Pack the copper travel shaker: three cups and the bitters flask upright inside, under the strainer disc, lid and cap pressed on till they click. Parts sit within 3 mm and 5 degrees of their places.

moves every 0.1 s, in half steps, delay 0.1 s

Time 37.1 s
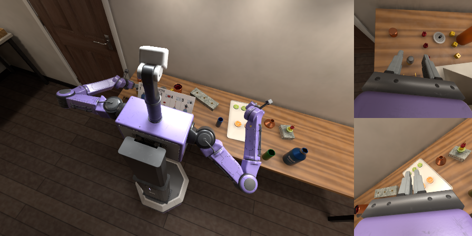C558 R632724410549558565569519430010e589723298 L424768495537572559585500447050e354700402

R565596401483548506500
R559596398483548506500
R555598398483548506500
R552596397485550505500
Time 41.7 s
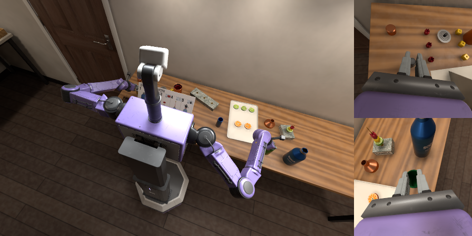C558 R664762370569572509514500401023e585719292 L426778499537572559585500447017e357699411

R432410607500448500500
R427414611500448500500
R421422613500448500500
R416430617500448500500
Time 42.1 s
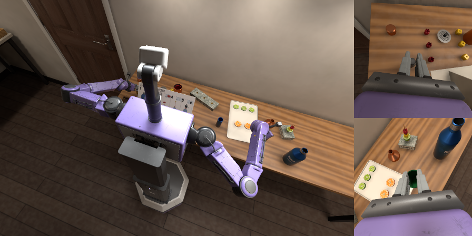C558 R653748387563572528541500409023e588715294 L426778499537572559585500447017e357699411

R412438616500448500500
R408444618502448499500
R404454617502448499500
R400462618502448499500
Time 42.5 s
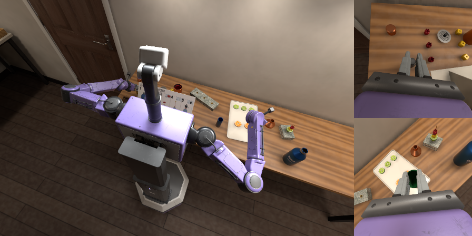C558 R639739405553572544564500423023e595713300 L426778499537572559585500447017e357699411

R397472617500448500500
R394478614500448500500
R391488611500448500500
R388494610501448502500
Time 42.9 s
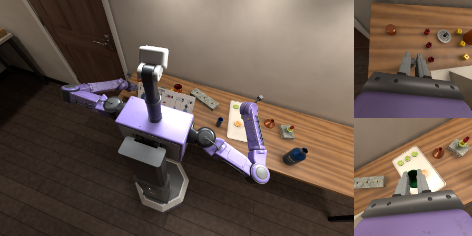C558 R623735424539572557583499444023e603708309 L426778499537572559585500447017e357699411

R385502607501448502500
R382508605501448502500
R381514602500448500500
R380518598500448500500
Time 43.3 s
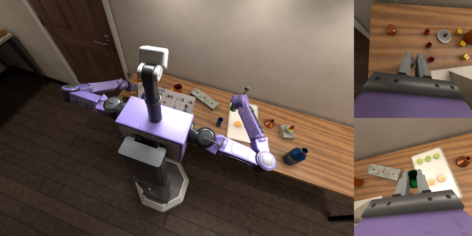C558 R605736440521572566595500469023e610700322 L426778499537572559585500447017e357699411

R378522594502448499500
R378524592501448502500
R376526588501448502500
R376526586501448502500
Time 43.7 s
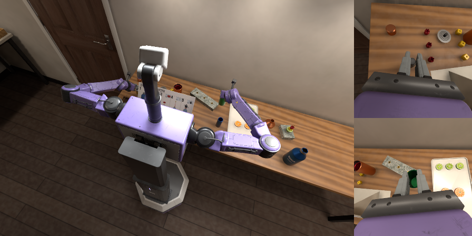C558 R586739455502573569600500497023e614690339 L426778499537572559585500447017e357699411

R373526583501448502500e495462623
R372526582501448502500e487468624
R371522580503448501500
R371520580503448501500
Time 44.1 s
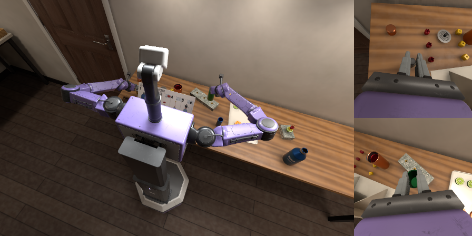C558 R566744468483573567597500525023e612684359 L426778499537572559585500447017e357699411

R371516578503448501500
R372514575500448500500
R375508572500450500500
R384504567503454501500
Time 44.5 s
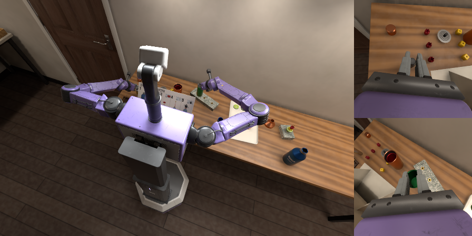C558 R545746480465573559586500551023e605682378 L426778499537572559585500447017e357699411

R401498556503462501500
R424496544503470501500
R449494531501478502500
R469496520501486502500
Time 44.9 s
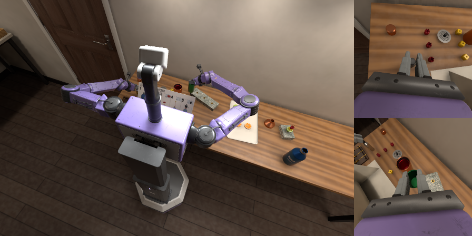C558 R532746487454572552575500566023e599685389 L426778499537572559585500447017e356699411

hold
R493498505
hold
hold
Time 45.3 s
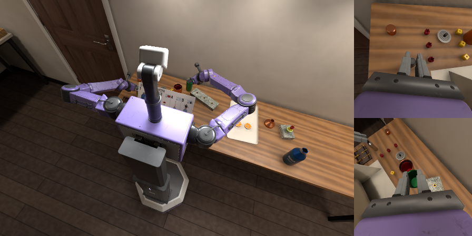C558 R529745489452572550573500569023e598686391 L426778499537572559585500447017e357699411

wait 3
R484498508
R463498515
R435498527
R415500535
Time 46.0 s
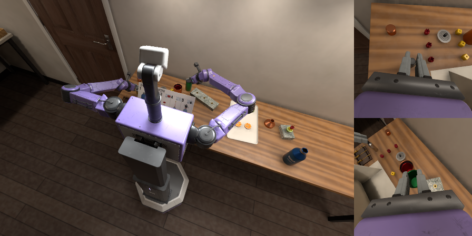C558 R527745490452572550573500569023e595686394 L426778499537572559585500447017e357699411

R405504536
R408508535501500497500
R429516527
R453522517
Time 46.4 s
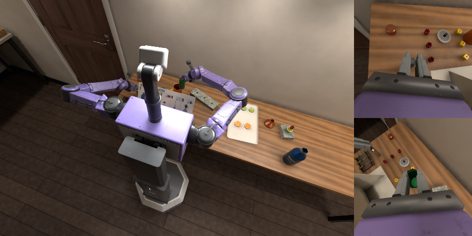C558 R512746496452572550573500569023e585685403 L426778499537572559585500447017e356699411

R475530509
R491532503
R498530501
R500524500
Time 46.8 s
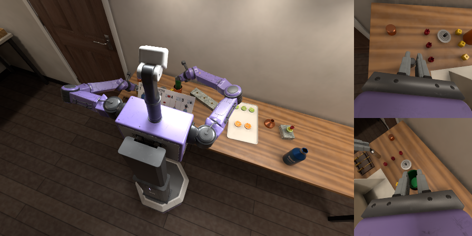C558 R508751497453572551573499569023e582687406 L426778499537572559585500447017e357699411

R500516500
hold
hold
hold
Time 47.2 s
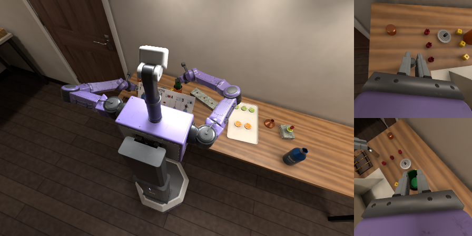C558 R508753498453572551573499569023e582689406 L426778499537572559585500447017e357699411

hold
R500516500
R500532500
R499554498
R502568499
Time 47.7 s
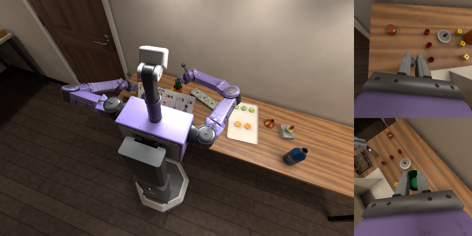C558 R508756498453572550573499569023e582691406 L426778499537572559585500447017e357699411

R502576499
R502580499
R499570498
R500556500
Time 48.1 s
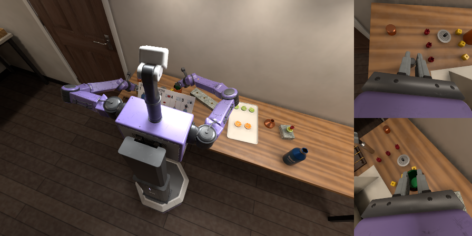C558 R508768498453572551573499569023e580697408 L426778499537572559585500447017e356699411

R502540499
R502526499
R499514498
hold
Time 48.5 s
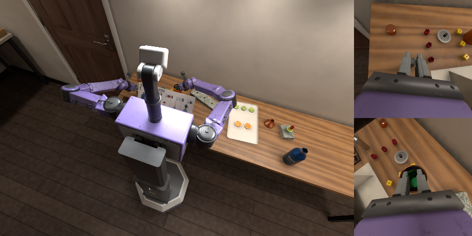C558 R508775498453572551573499569023e579700408 L426778499537572559585500447017e357699411

hold
R500500500
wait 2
R500498500501500502493
hold
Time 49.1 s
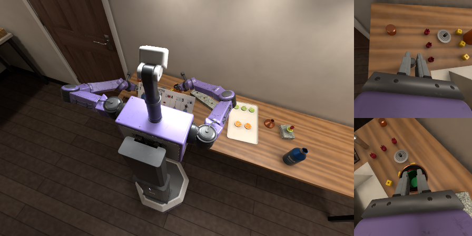C558 R508775497453572551573499569023e579701408 L426778499537572559585500447017e357699411

hold
R502500499
R502498499
R502480499
R500462500
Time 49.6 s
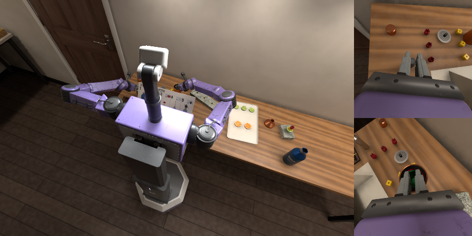C558 R508775497452572551573500569016e579701408 L426778499537572559585500447017e357699411

R504450499
R511450496
R537456491500504500500
R564464482500506500497
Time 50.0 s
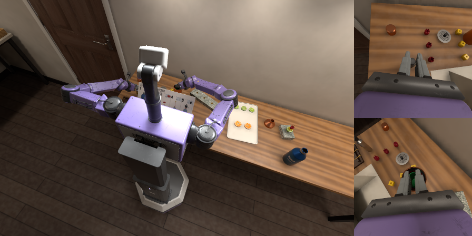C558 R509768497452572551573500569016e582696406 L426778499537572559585500447017e357699411

R598468472503512501500
R622472461503514501497
R635476450503516501500
R641480442503518501500
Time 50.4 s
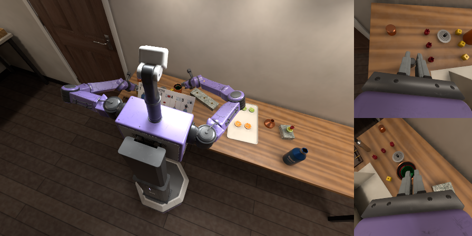C558 R521763494455571554576499565010e590693400 L426778499537572559585500447017e357699411

R639486432503520501500
R635488425503522501497
R629494414503522501500
R623498405503524501495
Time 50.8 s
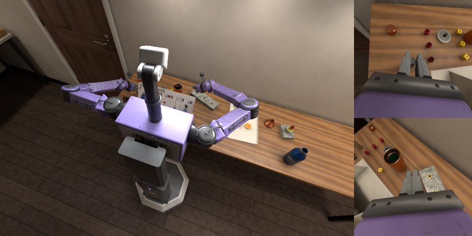C558 R546760482461570560583499555004e606690379 L426778499537572559585500447017e357699411

R616504395503524503500
R607508388503526503500
R598512380503528503500
R587516374503530501500
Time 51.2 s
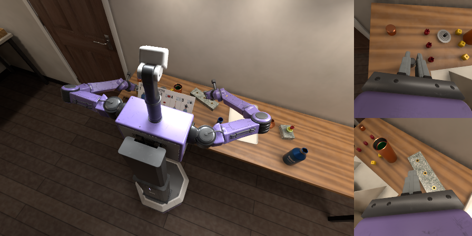C558 R564761466469568567590499543000e613692356 L426778499537572559585500447017e357699411

R578520368503530501500
R571524365503532501500
R565526360503532501500
R561528360503534501500
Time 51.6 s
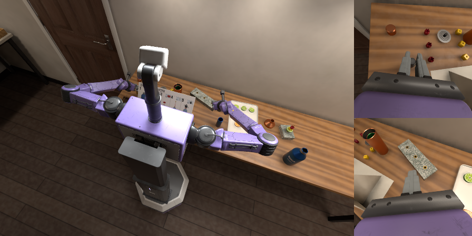C558 R577763446480566572596499528000e612699328 L426778499537572559585500447017e357699411

R557528361503534501500
R551528369503534501500
R545524388502530499500
R537518413500524500500
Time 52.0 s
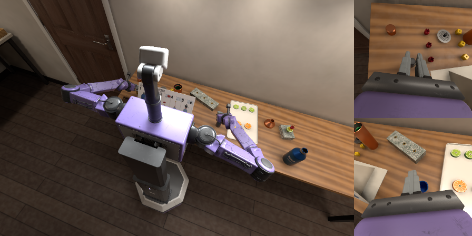C558 R585768425493565576599500510000e599704302 L426778499537572559585500447017e357699411

R527514439500516500500
R520510461500510500500
R514506478500506500500
hold
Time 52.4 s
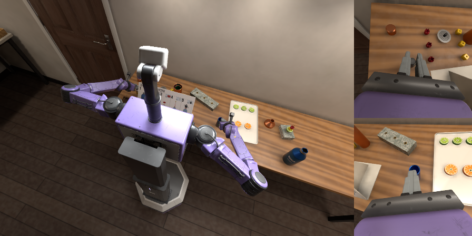C558 R590770415500564576600499501000e592704294 L426778499537572559585500447017e357699411

hold
hold
hold
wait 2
R500504517
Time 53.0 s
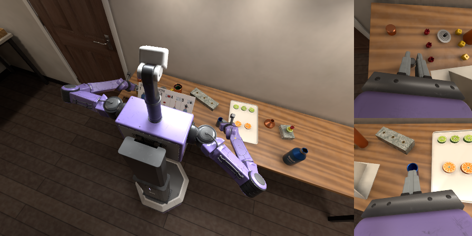C558 R590770414500564576600499500000e591704294 L426778499537572559585500447017e357699411

R498510537
R497518556
R497526565
R497532556501500502500
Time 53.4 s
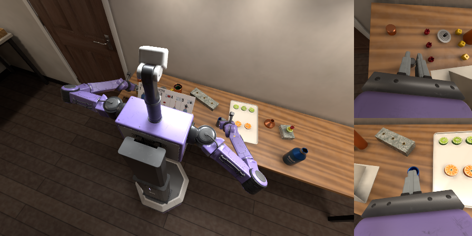C558 R590772421500564576600500500000e597708300 L426778499537572559585500447017e357699411

R499532539
R498530520
R498522507
R499514503
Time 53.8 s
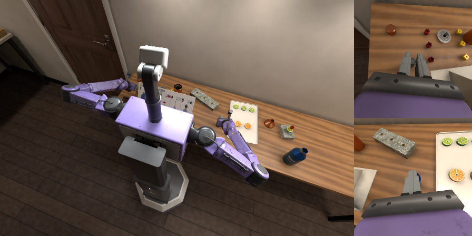C558 R589777426500564577600500500000e600711306 L426778499537572559585500447017e357699411

R500508500500500500515
R500504500500498500500
R500502500500496500500
hold
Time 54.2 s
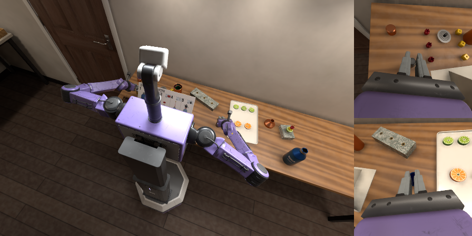C558 R589778426499564577600500500012e601711307 L426778499537572559585500447017e357699411

hold
hold
hold
R500482500
R498464501499498498500
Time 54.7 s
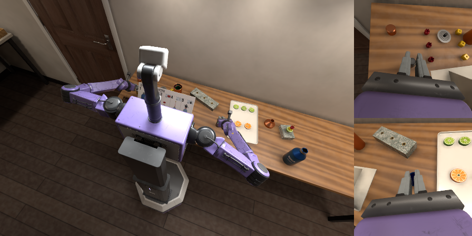C558 R589778426498564577600501502012e601710307 L426778499537572559585500447017e357699411

R491444510500490500500
R482436521500482500500
R464426542500470500500
R450418562500460500500
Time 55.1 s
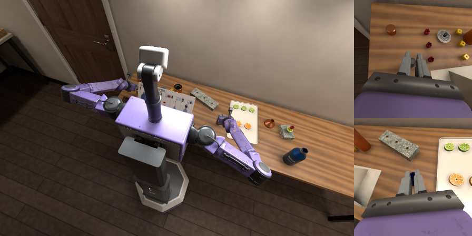C558 R587768429493564576600500509012e603705308 L426778499537572559585500447017e357699411

R436414582500454500500
R428416596500450500500
R422424604501450502500
R418432610501450502500
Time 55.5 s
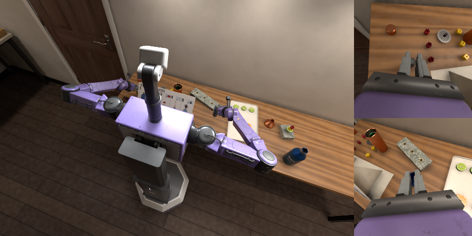C558 R577756442474565572594500534012e611699324 L426778499537572559585500447017e357699411

R412444610501452502500
R407454609500454500500
R400468608500456500500
R392478602502456499500
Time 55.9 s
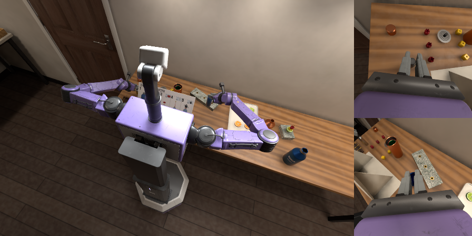C558 R563748460456565562582501557012e614691349 L426778499537572559585500447017e357699411

R383488595503458501500
R378494588503460501500
R379496577501462502500
R384498567501466502500
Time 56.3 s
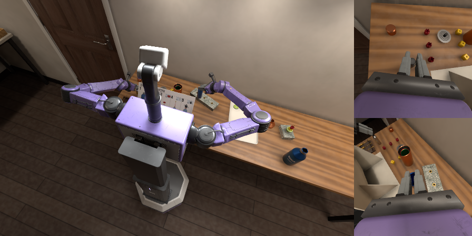C558 R547746473444564552569501573012e611690367 L426778499537572559585500447017e356699411

R400496554501472502500
R424496542501480502500
R449494529500486500500
R469494520
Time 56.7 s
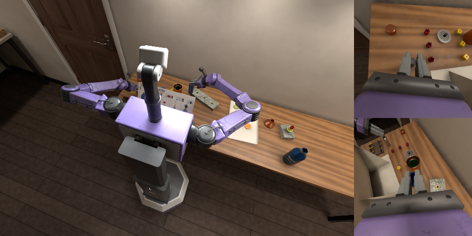C558 R531745482436564543556501583012e602692385 L426778499537572559585500447017e356699411

hold
hold
hold
R500500500
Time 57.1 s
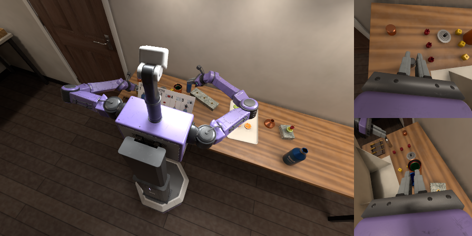C558 R528745483435564542555501584012e601692387 L426778499537572559585500447017e356699411

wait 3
R484500510
R466500523
R440500540
R421500553
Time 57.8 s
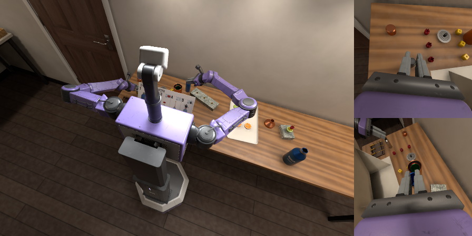C558 R525745486435564541555501584012e598692391 L426778499537572559585500447017e357699411

R410502557
R412506557
R429514546
R450520533503500501500
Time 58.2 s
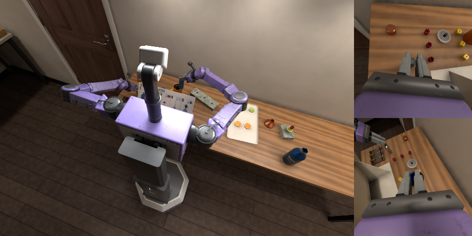C558 R511746495435564541555501584012e588693401 L426778499537572559585500447017e356699411

R473528518
R488532508 L500500500500500500500
R497532503
R500526500500500500500
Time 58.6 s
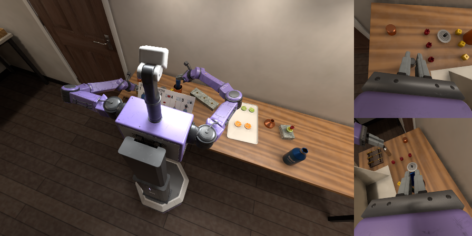C558 R508751497435564542554501584012e585696404 L426778499537572559585500447017e356699411

R500516500
hold
hold
hold
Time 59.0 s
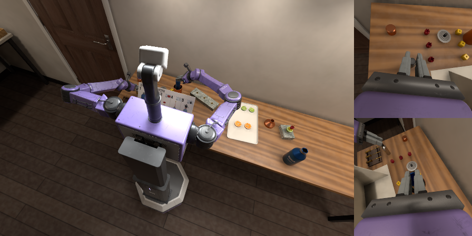C558 R508753497435564542554501584012e585697404 L426778499537572559585500447017e356699411

hold
R502516499
R500532500
R499554498
R499568498
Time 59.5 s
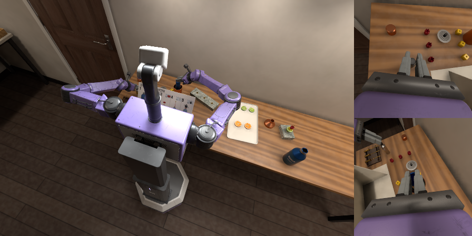C558 R508757497435564542554501584012e584700404 L426778499537572559585500447017e356699411

R499578498
R500578500
R500568500
R500554500
